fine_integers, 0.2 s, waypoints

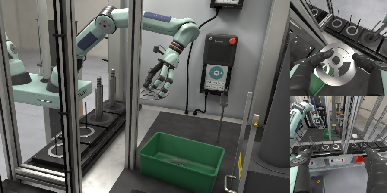R 507 -17 492, 13 86 -49, 99 -16 -1, 152, tips 0 -92 177, 15 90 178, -15 90 178. L 300 762 261, 36 -41 -84, -80 -60 -5, 81, tips 0 53 177, 15 -27 175, -15 -74 177. Camera 1322 1021 596, -91 -25 -34, -29 96 5
50684,-1673,49222,-17214,-14593,-9950,15230,0,-9176,17671,1517,9013,17823,-1517,9013,17823,29978,76168,26111,25201,-12713,7804,8082,0,5295,17663,1517,-2698,17493,-1517,-7377,17748

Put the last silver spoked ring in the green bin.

50660,-1704,49229,-17211,-14596,-9945,15230,0,-9174,17672,1517,9011,17824,-1517,9011,17824,32851,79412,24587,26584,-10757,8080,6603,0,2925,17375,1517,-2665,17461,-1517,-4115,17874
